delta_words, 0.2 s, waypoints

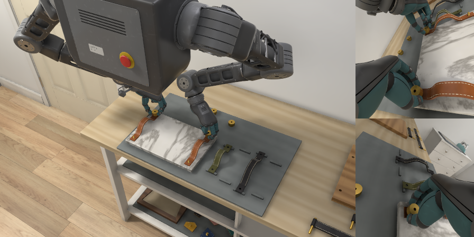R 60 1039 1016, 0 100 -1, 52 -1 -86, 20, tips 15 30 124, 24 64 125, 7 66 125, -10 40 61. L -158 1038 1150, 1 100 1, -100 1 3, 20, tips 15 -29 124, 24 -64 125, 6 -65 125, -10 -41 62. Base. Camera 1094, -4 69 73, 100 6 0

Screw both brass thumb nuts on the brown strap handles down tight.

R up 1 near 1 cw 21 close 15t500507498i499496499m500495498r500500498 L right 0 cw 16 close 15t500491498i499503499m500504499r500500497
